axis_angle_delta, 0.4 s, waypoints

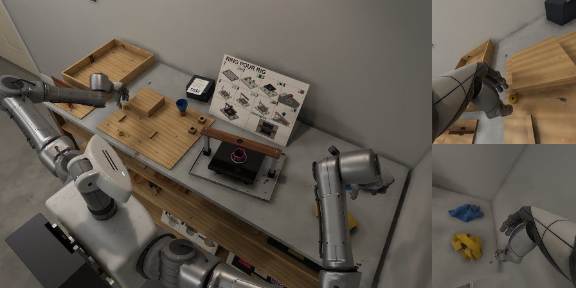R 567 -519 1203, 1 0 -100, 89 -45 1, 46, tips 14 20 134, 25 82 135, 6 82 135, -11 43 71. L 541 610 914, 0 0 -100, -88 -48 0, 41, tips 14 -22 134, 26 -79 136, 7 -79 136, -11 -44 71. Base. Camera -76 -501 2002, 49 41 -77, 63 -77 0

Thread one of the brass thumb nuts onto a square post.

right position: -0.1 0.0 0.0; rotation: 0.98 0.15 -0.10 0.1; gripper: 4.6; thumb: 0.0 0.0 0.0; index: 0.0 -0.1 0.1; middle: 0.0 0.0 0.0; ring: 0.0 0.0 0.0
left position: 0.2 -0.5 -1.0; rotation: 0.44 -0.85 0.28 0.2; gripper: 4.1; thumb: 0.0 0.0 0.0; index: 0.0 0.0 0.0; middle: 0.0 0.0 0.0; ring: -0.1 0.0 0.0
base: 0.0 0.0 0.0
